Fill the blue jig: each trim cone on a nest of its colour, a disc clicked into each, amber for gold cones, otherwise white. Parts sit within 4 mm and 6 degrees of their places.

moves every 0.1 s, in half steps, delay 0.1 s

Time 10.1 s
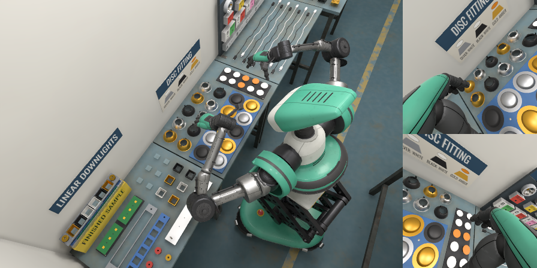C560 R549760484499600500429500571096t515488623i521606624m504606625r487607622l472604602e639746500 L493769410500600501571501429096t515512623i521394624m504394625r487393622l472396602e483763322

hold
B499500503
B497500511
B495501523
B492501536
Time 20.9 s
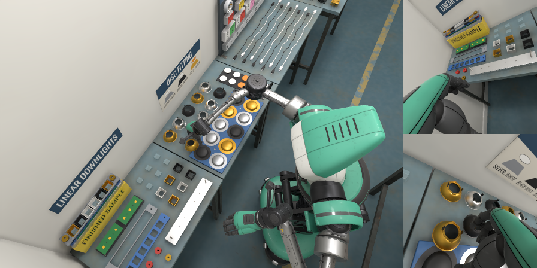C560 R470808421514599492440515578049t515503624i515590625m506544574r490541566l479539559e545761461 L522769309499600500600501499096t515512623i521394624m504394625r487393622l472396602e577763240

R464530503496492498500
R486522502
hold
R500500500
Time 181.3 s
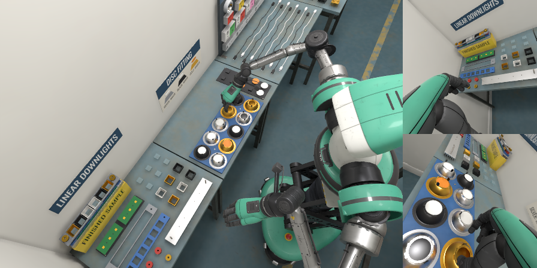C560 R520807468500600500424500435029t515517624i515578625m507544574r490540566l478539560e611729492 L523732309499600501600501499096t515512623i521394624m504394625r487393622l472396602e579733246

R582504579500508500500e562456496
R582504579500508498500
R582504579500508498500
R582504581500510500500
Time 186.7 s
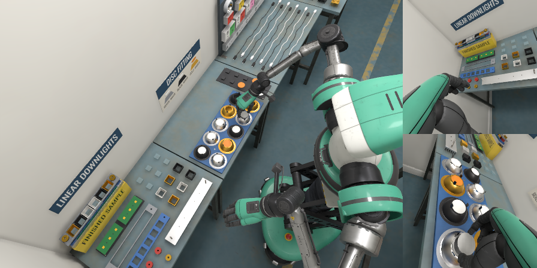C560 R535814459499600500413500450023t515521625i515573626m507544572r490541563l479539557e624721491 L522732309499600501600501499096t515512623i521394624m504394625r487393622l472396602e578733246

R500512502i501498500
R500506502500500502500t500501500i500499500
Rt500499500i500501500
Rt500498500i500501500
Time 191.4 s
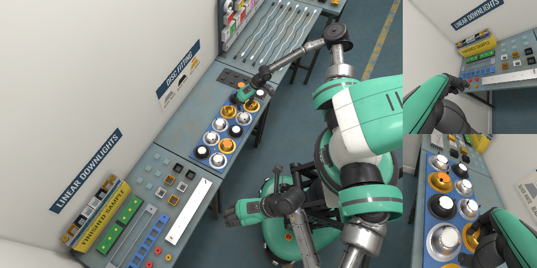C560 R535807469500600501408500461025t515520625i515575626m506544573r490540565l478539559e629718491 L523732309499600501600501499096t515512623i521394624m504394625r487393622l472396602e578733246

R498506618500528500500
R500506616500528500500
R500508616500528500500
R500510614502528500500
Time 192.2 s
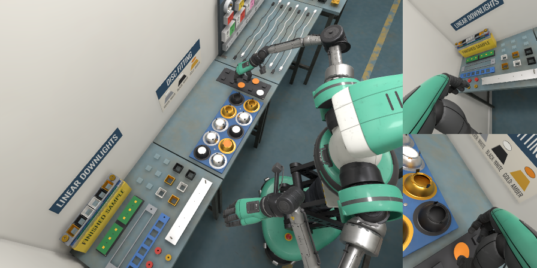C560 R535813515500600500400500497029t515517624i515577626m506544574r491540566l479539560e626723491 L523732309499600501600501499096t515512623i521394624m504394625r487393622l472396602e578733246

R500532502
R500512498
hold
hold
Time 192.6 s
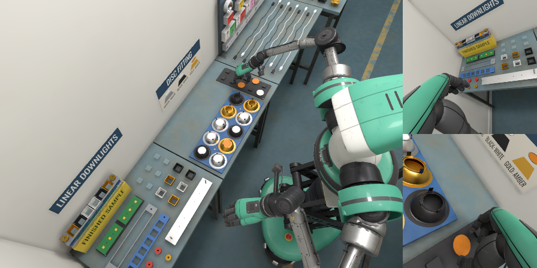C560 R535820518500600500400500499029t515517624i515577626m506544574r491540566l479539560e623725492 L522732309499600501600501499096t515512623i521394624m504394625r487393622l472396602e578733246

R500512498500502502500
R500522498498504504500
R500522500498504504500
R500514500500502502500
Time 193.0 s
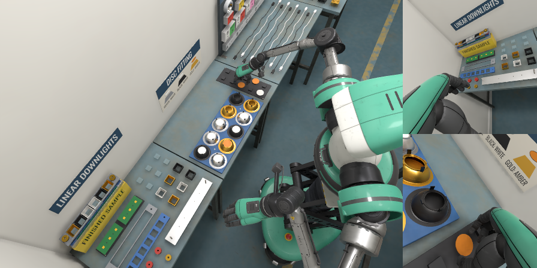C560 R535822518499600500400499501029t515517624i515577626m506544574r491540566l479539560e622726492 L523732309499600501600501499096t515512623i521394624m504394625r487393622l472396602e578733246

R500508498
hold
hold
Rt500503500i500496499
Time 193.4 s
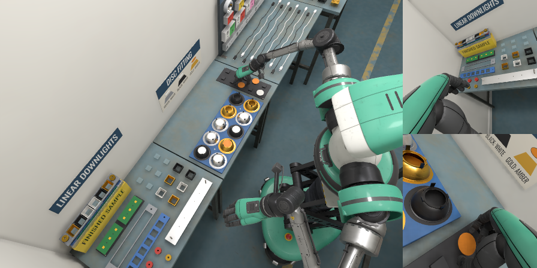C560 R535824518498600500400498502029t515517624i515577626m506544574r491540566l479539560e621727492 L523732309499600501600501499096t515512623i521394624m504394625r487393622l472396602e578733246

Rt500506500i500494499
Ri500494500
hold
Rt500501500i500499500
Rm500500499r500500499l500500499
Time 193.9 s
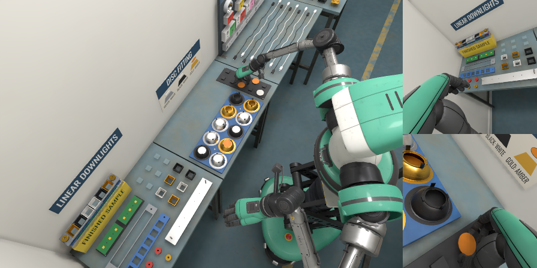C560 R535824518498600500400498502023t515520624i515573626m506544574r491540566l479539560e621727492 L523732309499600501600501499096t515512623i521394624m504394625r487393622l472396602e578733246

R500496500m500500498l500500498
R500480500t500503500i500497500r500500498
R498460498m500500498
R494438488
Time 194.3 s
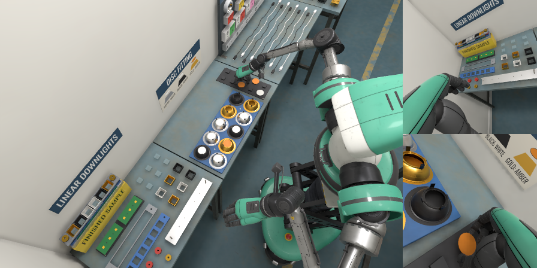C560 R535822518498600500400498502024t515520624i515573625m506544572r491540565l479539558e622726492 L522732309499600501600501499096t515512623i521394624m504394625r487393622l472396602e578733246

R489428472500500498500
R476448441500498498500
R463478417
R457498403
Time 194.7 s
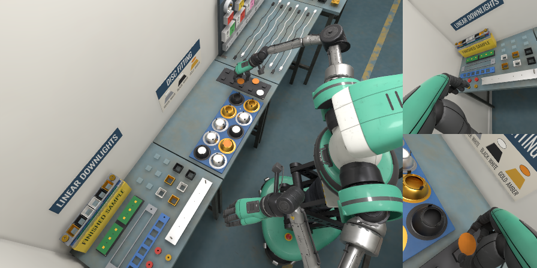C560 R532810512499600500400499501023t515520625i515573626m506544571r491540564l479539558e626721491 L523732309499600501600501499096t515512623i521394624m504394625r487393622l472396602e578733246

R457502403500500498500
R457500403
R457498403500498500500
R459500405
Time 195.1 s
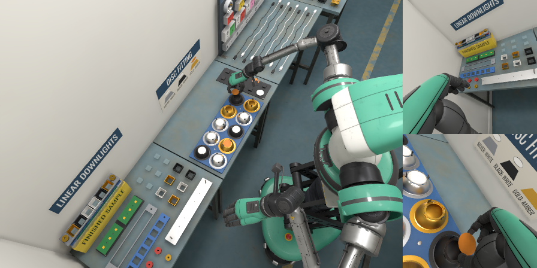C560 R523810491500600500400500500023t515520625i515573626m506544571r491540564l479539558e621721492 L522732309499600500600501499096t515512623i521394624m504394625r487393622l472396602e578733246

R463502411
R472512435
R483522461
R494520486500500498500
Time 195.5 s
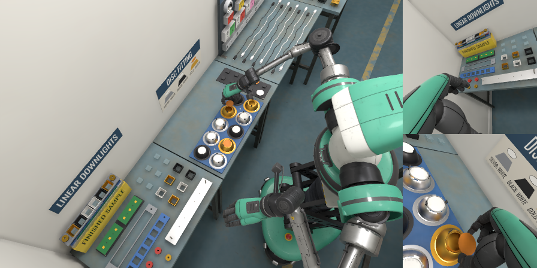C560 R516811474499600501400499500023t515520625i515573626m506544571r491540564l479539558e615726492 L522732309499600501600501499096t515512623i521394624m504394625r487393622l472396602e578733246

hold
hold
hold
R500504498500500502500
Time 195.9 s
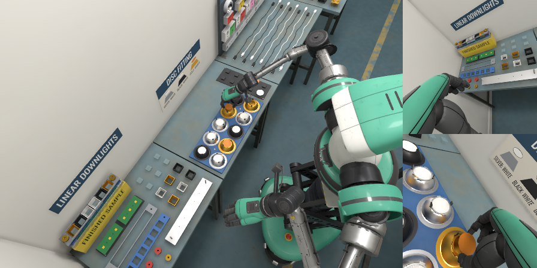C560 R515813472500600501400500500023t515520625i515573626m506544571r491540564l479539558e613728492 L523732309499600501600501499096t515512623i521394624m504394625r487393622l472396602e578733246

R498510498
R500514498500500502500
R500510500500500502500t500501500
R500506500i500499500
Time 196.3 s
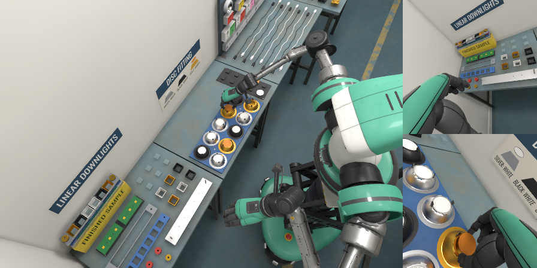C560 R515816472499600501400499500023t515520625i515573626m506544571r491540564l479539558e613729492 L522732309499600501600501499096t515512623i521394624m504394625r487393622l472396602e578733246

Rt500499500i500501500
Rt500499500i500502500
Rt500498500i500502500
Rt500497500i500503500
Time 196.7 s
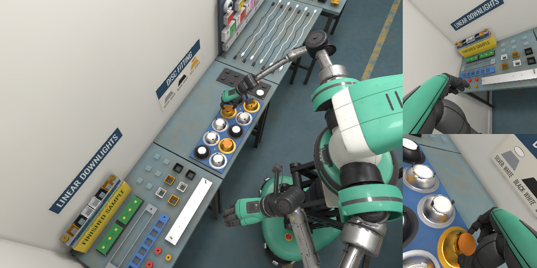C560 R515816472499600500400499500025t515519625i515574626m506544571r491540564l479539558e612729492 L523732309499600501600501499096t515512623i521394624m504394625r487393622l472396602e578733246

Rt500496500i500504500
Rt500498500m500500501r500500501l500500501
Ri500501500m500500502
Rr500500502
Rm500500502l500500501
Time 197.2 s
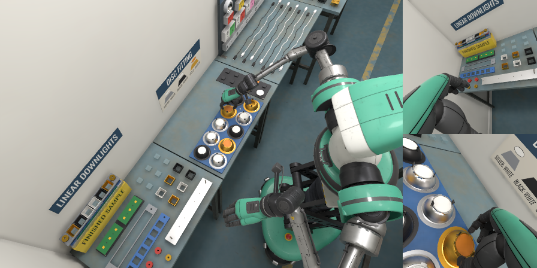C560 R515816472499600500400499500030t514516625i515578626m506544573r491540565l479539559e612729492 L522732309499600501600501499096t515512623i521394624m504394625r487393622l472396602e578733246

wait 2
R500494502500500498500
R500490502t500503500i500496500
R500490500500500498500t500509500i500491500
Rt501512500i501486500
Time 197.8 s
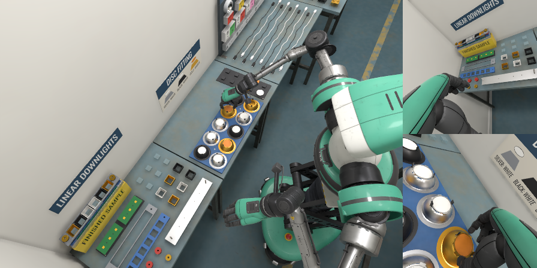C560 R515815472500600500400500500029t514517625i515577626m506544574r491540566l479539559e612729492 L522732309499600501600501499096t515512623i521394624m504394625r487393622l472396602e578733246

R500500500t501512500i501487500
Rt500505500i500493500
R500500500t500505500i500496500
Rt500502499i500496499
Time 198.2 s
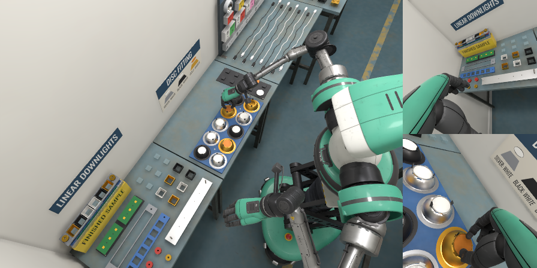C560 R515815472500600501400500499009t515529625i516563626m506544574r491540566l479539559e612729492 L522732309499600501600501499096t515512623i521394624m504394625r487393622l472396602e578733246

Rt500503499m500500498r499500498l500500499
R500500500t500502500i500500499m500500501r499500500l500500501
R500504500i500502500m500500501
R500510500r500500501l500500501
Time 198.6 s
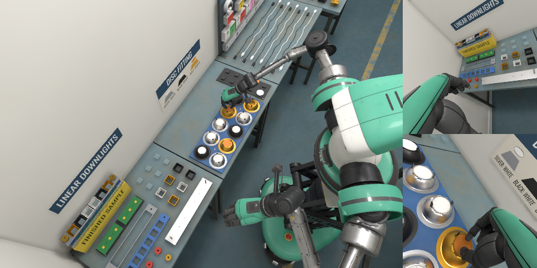C560 R515815472500600501400500500005t515532624i516559625m507544573r490540565l478539559e612729492 L522732309499600501600501499096t515512623i521394624m504394625r487393622l472396602e578733246

R502514500
R502520500
R502528502
R504534502
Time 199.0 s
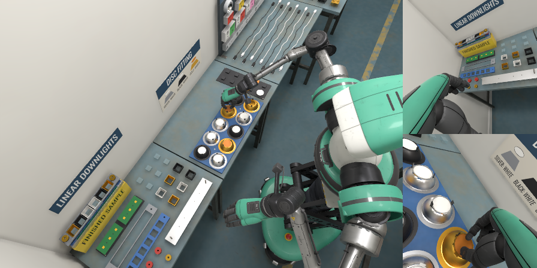C560 R514815472499600501400499500005t515532625i516560625m507544575r490540566l478539560e612729492 L523732309499600501600501499096t515512623i521394624m504394625r487393622l472396602e578733246

R504538502
R504538502i499502501
R504538502i499502501
Rt501500500
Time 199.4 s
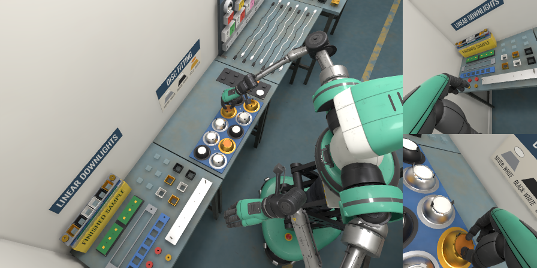C560 R514816471499600501400499500005t514532624i516561625m507544575r490540566l478539560e612730492 L523732309499600501600501499096t515512623i521394624m504394625r487393622l472396602e579733246

Ri499503501
hold
R504534504t502501500
R504512504i499504501
R502484504t502498500i499508501
R502462506t502491501i499514501
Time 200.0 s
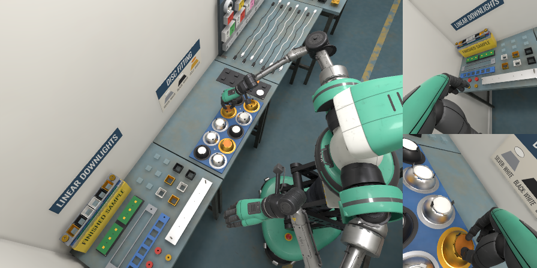C560 R514816471499600500400499500005t515532624i515561625m507544575r490540566l478539560e612730492 L523732309499600501600501499096t515512623i521394624m504394625r487393622l472396602e579733246

R508448510t500486501i500516500
R531458535t499487500i500511499e540470501
R554476564i500505499e554462498
R565494584e558462496
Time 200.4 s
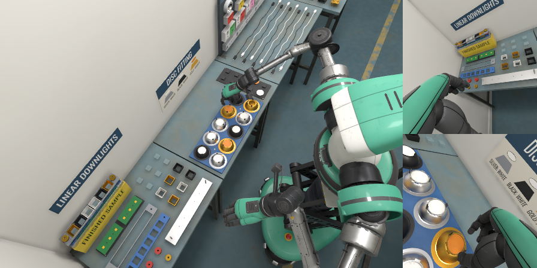C560 R517808475500600501400500499025t516520625i515577626m507544575r490540566l478539560e617725492 L522732309499600501600501499096t515512623i521394624m504394625r487393622l472396602e578733246

R569502588
R569504588i500499500
R571508588
R569506588
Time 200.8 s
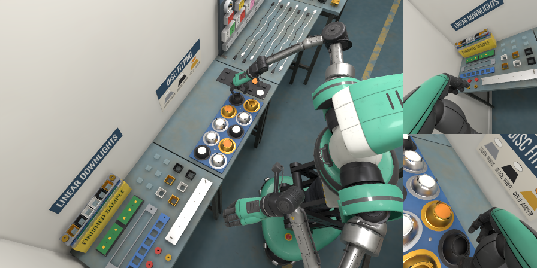C560 R531807493500600501400500500029t515517624i515578625m507544575r490540566l478539560e628717491 L523732310499600501600501499096t515512623i521394624m504394625r487393622l472396602e579733246

R569506588
R569506588
R567508586
R562524576
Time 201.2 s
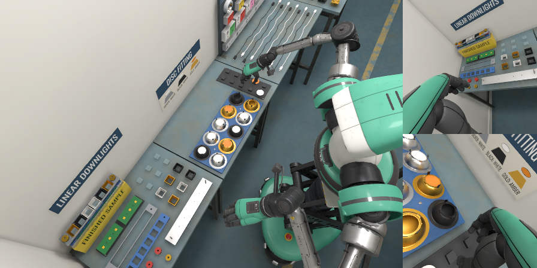C560 R545809511500600501400500500029t515517624i515577625m507544575r490540566l478539560e637717489 L522732309499600501600501499096t515512623i521394624m504394625r487393622l472396602e579733246

R552540564
R531550539
R512548514
R500532500
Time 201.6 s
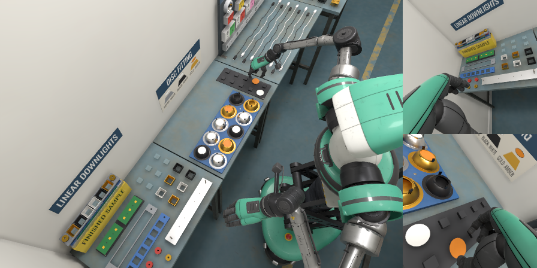C560 R556816524500600500400500500029t515517624i515577625m507544575r490540566l478539560e640723488 L523732309499600501600501499096t515512623i521394624m504394625r487393622l472396602e579733246

hold
hold
hold
R500510498500502502500
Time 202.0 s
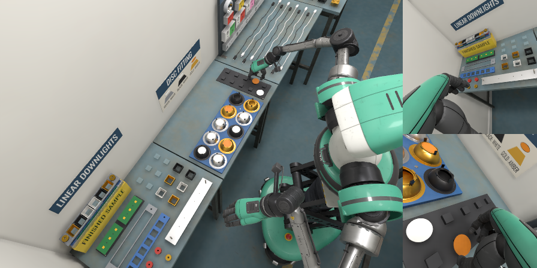C560 R556820524500600501400500499029t515517624i515577625m507544575r490540566l478539560e638725489 L522732309499600501600501499096t515512623i521394624m504394625r487393622l472396602e579733246

R500522498498504504500
R498522500
R498514500500502502500
R500506500
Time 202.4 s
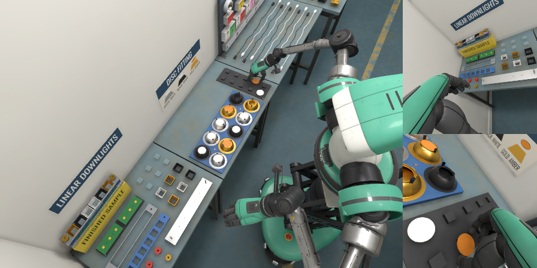C560 R556823524498600500400498501029t515517624i515577625m507544575r490540566l478539560e638727489 L522732309499600501600501499096t515512623i521394624m504394625r487393622l472396602e579733246

hold
hold
Rt500503500i500497500
Rt500505500i500495500
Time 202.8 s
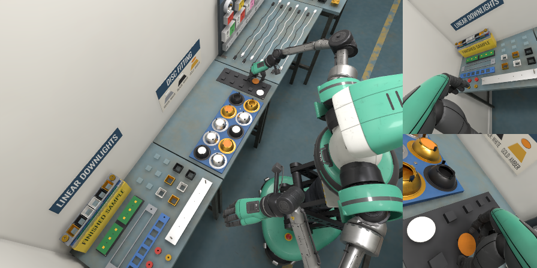C560 R556824524498600500400498502029t515517624i515577625m507544575r490540566l478539560e638727489 L523732309499600501600501499096t515512623i521394624m504394625r487393622l472396602e579733246

Ri500495500
Rt500504500i500495500
Rt500501500i500498500
Rm500500498r500500499l501500499
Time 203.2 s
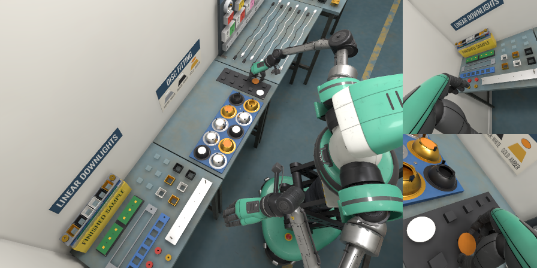C560 R556824524498600500400498502023t515520624i515573626m507544575r490540566l478539560e638727489 L522732309499600501600501499096t515512623i521394624m504394625r487393622l472396602e579733246

R500496500r500500498l501500498
R500478500t500503500i500497500m500500498
R500456496m500500498
R497436480500500498500l500500499
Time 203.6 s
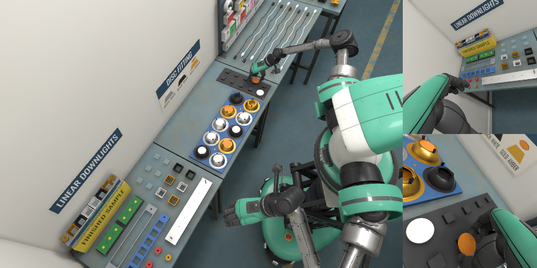C560 R556821524498600500400498502023t515520625i515573626m507544572r490540564l479539558e638726489 L522732309499600501600501499096t515512623i521394624m504394625r487393622l472396602e579733246

R491430456500498498500
R484452423
R479482401
R477498389500500498500
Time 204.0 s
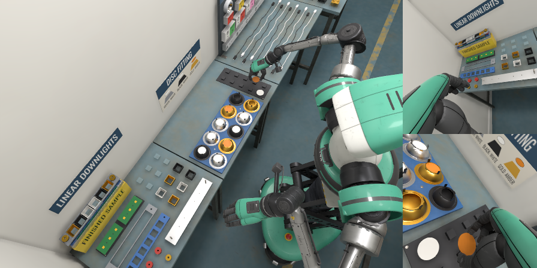C560 R554810513499600501400499501023t515520625i515573626m507544571r490540564l479539558e643717487 L523732309499600501600501499096t515512623i521394624m504394625r487393622l472396602e579733246

R477500393e462444499
R481500407e462454499
R486500424498498500500e468470499
R490500432e488496502
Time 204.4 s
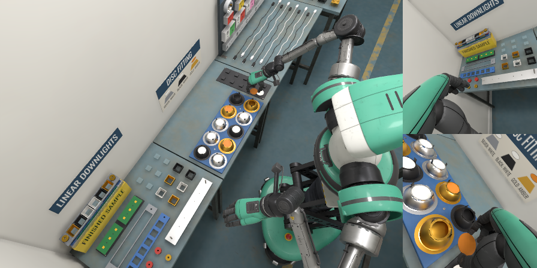C560 R549810492500600501400500500023t515520625i515573626m507544571r490540564l479539557e636706486 L522732309499600500600501499096t515512623i521394624m504394625r487393622l472396602e579733246

R490508442e506526506
R489520458498500500500e510544510
R495524474e502536508
R498514488e498516504
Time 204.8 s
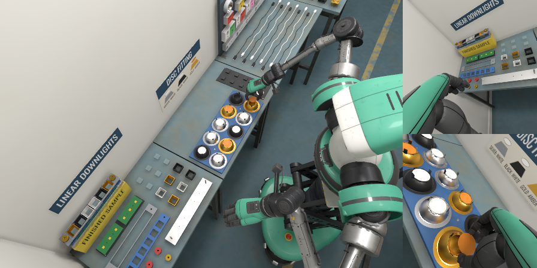C560 R547812481500600500400500499023t515520625i515573626m507544571r490540564l479539557e636709487 L523732309499600501600501499096t515512623i521394624m504394625r487393622l472396602e579733246

Re500504500
R500500500
hold
R500502500
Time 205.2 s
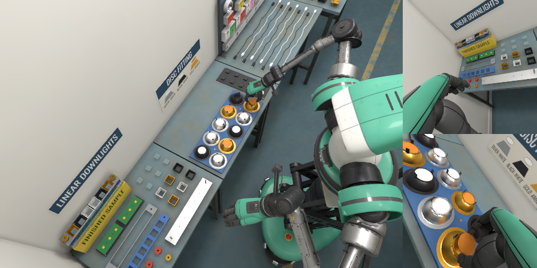C560 R547814481500600500400500499023t515520625i515573626m507544571r490540564l479539557e636711488 L522732309499600501600501499096t515512623i521394624m504394625r487393622l472396602e578733246

R498508500502500502500
R498512498
R498510500500500502500
R500508500500500502500t500501500i500499500
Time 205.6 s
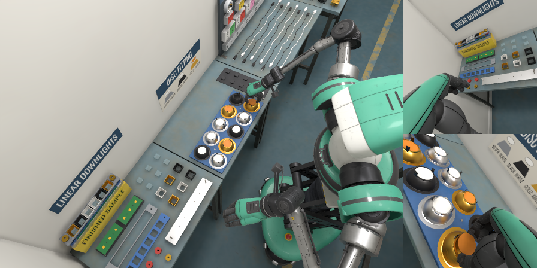C560 R547815480499600501400499499023t515520625i515573626m507544571r490540564l479539557e636713488 L522732309499600501600501499096t515512623i521394624m504394625r487393622l472396602e578733246

Rt500499500i500499500
Ri500501500
Rt500498500i500502500
Rt500498500i500503500
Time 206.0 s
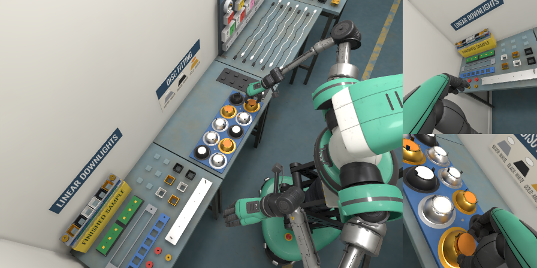C560 R547816480498600501400498499025t515519625i515573626m507544571r490540564l479539557e636714488 L523732309499600501600501499096t515512623i521394624m504394625r487393622l472396602e578733246

Rt500497500i500503500
Ri500504500m500500501r500500501l500500501
Ri500502500m500500502
Rr500500502l500500502
Rm500500502
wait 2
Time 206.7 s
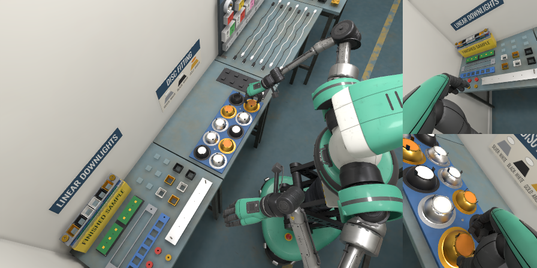C560 R547816481498600501400498499030t515516625i515578626m507544574r490540566l478539559e636714488 L522732309499600501600501499096t515512623i521394624m504394625r487393622l472396602e578733246

R500494502500500498500
R500490502500500496500t500504500i500495500
R500492502t500509500i500489500
Rt500513500i501486500
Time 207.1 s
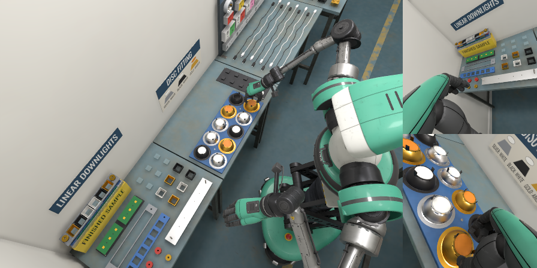C560 R547815481500600501400500499027t515518625i515575626m507544574r490540566l478539560e636713488 L523732309499600501600501499096t515512623i521394624m504394625r487393622l472396602e578733246

Rt500513499i500492499
Rt500505499i500493499
Rt500504500
Rt500500499i500496499l501500499
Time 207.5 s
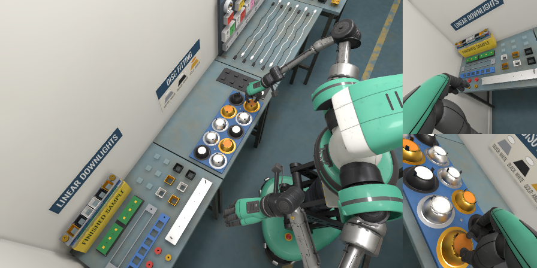C560 R547815481500600501400500499009t515530624i515563625m507544574r490540566l478539560e636712488 L523732309499600501600501499096t515512623i521394624m504394625r487393622l472396602e578733246

Rt500501500m500500498r500500498l501500498
Ri500501500m499500500r500500501l501500500
Rt500502500i500499500m500500499r500500499l500500499
Rm500500499
Rm500500498r500501498l500500498
Ri500501500m500500501r500500501l500500501
R500504500t500501500i500499500m500500501r500501500l500500501
R500508500i500501500m500500502r500500502l500500502
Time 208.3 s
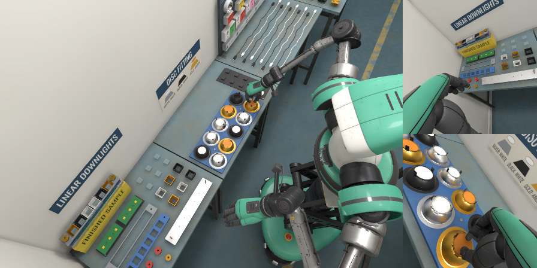C560 R547815481500600501400500499005t515532624i516560625m506544572r490540564l479539558e636712488 L522732309499600501600501499096t515512623i521394624m504394625r487393622l472396602e578733246

R500514500i500499500m500500499r500500499l501500500
R502518500t500501500m500500498l501500499
R504524500r500500498l500500498
R504530500m500500498r500500498
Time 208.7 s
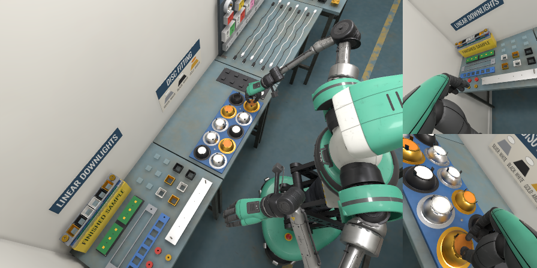C560 R547816481499600501400499499004t515532624i516559624m507544572r490540565l479539559e635713489 L523732309499600501600501499096t515512623i521394624m504394625r487393622l472396602e578733246

R504532500
R504534502
hold
hold
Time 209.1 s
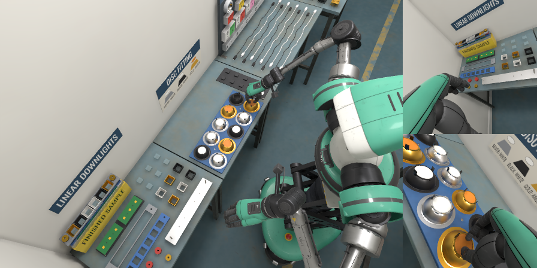C560 R547816481499600501400499500004t514532624i516559624m507544571r490540563l478539557e635714489 L523732309499600501600501499096t515512623i521394624m504394625r487393622l472396602e579733246

hold
R502508502498500498500
R502484502l501500499
R500464504500504500500t501496501i500504501l501500500
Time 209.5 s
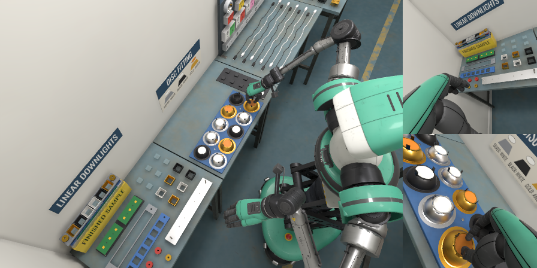C560 R547816480501600500400501500003t515533624i516559625m507544571r490540563l478539557e635713489 L523732309499600501600501499096t515512623i521394624m504394625r487393622l472396602e579733246

R504454508500510502500t500489501i499512501m500500502r500500502l500500502
R521462529500516500500t500484501i499517501m500499503l500500502
R538476557500520500500t500487500r500500502l500500502
R550494578500524500500m500500502r500500502
